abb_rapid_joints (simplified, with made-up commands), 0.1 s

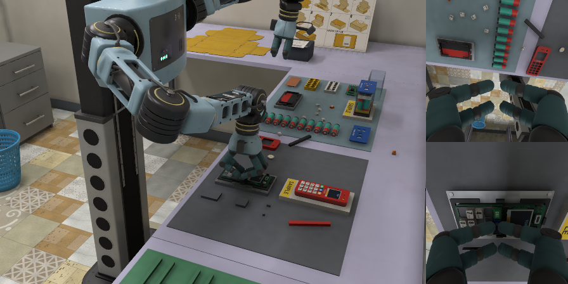R joints 73 36 -97 111 69 -87 78, 387 -117 823, 0 -13 -99, 100 0 0, 2, tips 19 -10 109, 19 9 109, -19 9 109, -19 -8 109. L joints 108 80 -97 124 -76 102 -38, 355 310 1021, -12 -1 -99, 12 -99 0, 7, tips 19 12 109, 19 -12 109, -19 -12 109, -19 12 109. Torso joints 689. Base. Camera 713 -1099 1492, -34 81 -48, 92 39 0
T_ROB_R: MoveAbsJ [73.0,36.3,-96.7,111.5,69.4,-86.8,77.8], v10, fine, tool0;
T_ROB_R: g_MoveTo 2.4;
T_ROB_R: Set_thumb [18.6,-9.6,109.4];
T_ROB_R: Set_index [18.6,8.9,109.1];
T_ROB_R: Set_middle [-18.6,8.7,108.5];
T_ROB_R: Set_ring [-18.6,-7.8,109.0];
T_ROB_L: MoveAbsJ [108.0,79.9,-96.9,123.5,-76.0,101.7,-38.0], v10, fine, tool0;
T_ROB_L: g_MoveTo 7.4;
T_ROB_L: Set_thumb [18.6,11.9,108.9];
T_ROB_L: Set_index [18.6,-11.7,108.7];
T_ROB_L: Set_middle [-18.6,-11.7,108.7];
T_ROB_L: Set_ring [-18.6,11.8,109.0];
Set_torso [689.5];
Set_base [0.0,0.0,0.0];

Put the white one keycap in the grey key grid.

T_ROB_R: MoveAbsJ [74.8,37.1,-95.0,113.4,71.7,-89.1,78.0], v80, fine, tool0;
T_ROB_R: g_MoveTo 7.9;
T_ROB_R: Set_thumb [18.6,-12.8,109.3];
T_ROB_R: Set_index [18.6,11.8,109.1];
T_ROB_R: Set_middle [-18.6,11.1,108.4];
T_ROB_R: Set_ring [-18.6,-11.6,109.0];
T_ROB_L: MoveAbsJ [101.9,73.6,-100.1,125.1,-80.0,91.4,-21.8], v300, fine, tool0;
T_ROB_L: g_MoveTo 7.3;
T_ROB_L: Set_thumb [18.6,12.4,108.9];
T_ROB_L: Set_index [18.6,-11.7,108.8];
T_ROB_L: Set_middle [-18.6,-11.7,108.9];
T_ROB_L: Set_ring [-18.6,12.0,109.1];
